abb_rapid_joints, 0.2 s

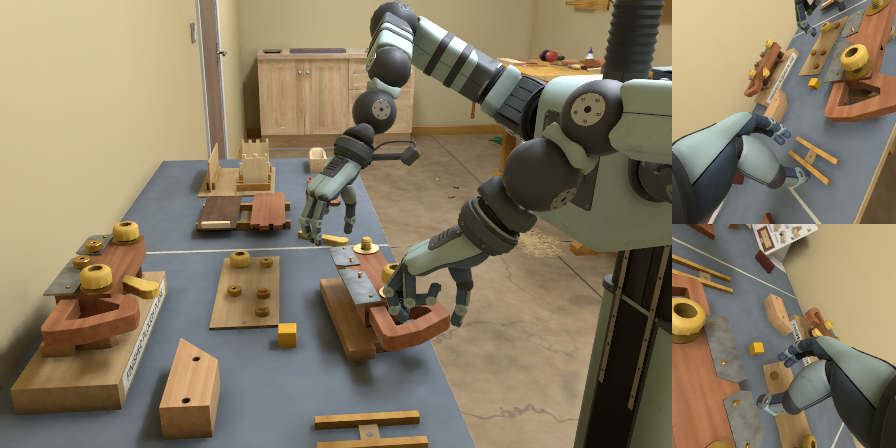R joints 125 32 65 119 52 9 -30, 482 -70 1008, 0 0 -100, 90 45 0, 52, tips 13 7 104, 20 72 105, 5 72 105, -9 34 55. L joints 141 65 53 131 54 -1 -53, 435 215 1020, -1 -1 -100, -87 49 0, 46, tips 13 -10 105, 20 -69 106, 5 -68 105, -9 -34 55. Torso joints 726. Base. Camera 675 746 1357, -22 -90 -37, -97 24 0
T_ROB_R: MoveAbsJ [125.4,32.4,65.2,119.3,52.5,8.9,-29.7], vmax, fine, tool0;
T_ROB_R: g_MoveTo 52.2;
T_ROB_R: Set_thumb [12.6,7.1,104.5];
T_ROB_R: Set_index [20.1,71.9,105.1];
T_ROB_R: Set_middle [4.9,71.8,104.7];
T_ROB_R: Set_ring [-8.8,34.1,55.4];
T_ROB_L: MoveAbsJ [140.7,65.1,53.3,130.8,54.0,-0.6,-52.7], vmax, fine, tool0;
T_ROB_L: g_MoveTo 46.2;
T_ROB_L: Set_thumb [12.8,-10.0,104.8];
T_ROB_L: Set_index [19.7,-69.1,105.8];
T_ROB_L: Set_middle [5.3,-68.4,105.2];
T_ROB_L: Set_ring [-8.9,-34.3,54.8];
Set_torso [726.2];
Set_base [0.0,0.0,0.0];

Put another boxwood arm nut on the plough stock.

T_ROB_R: MoveAbsJ [122.8,40.7,61.1,113.2,45.0,3.9,-50.4], vmax, fine, tool0;
T_ROB_R: g_MoveTo 52.6;
T_ROB_R: Set_thumb [12.7,6.8,104.5];
T_ROB_R: Set_index [20.0,72.1,105.1];
T_ROB_R: Set_middle [4.8,72.0,104.7];
T_ROB_R: Set_ring [-8.8,34.1,55.5];
T_ROB_L: g_MoveTo 46.5;
T_ROB_L: Set_thumb [12.9,-10.0,104.9];
T_ROB_L: Set_index [19.6,-69.3,105.8];
T_ROB_L: Set_middle [5.3,-68.5,105.1];
T_ROB_L: Set_ring [-8.8,-34.3,54.9];
Set_base [-0.1,0.0,0.0];
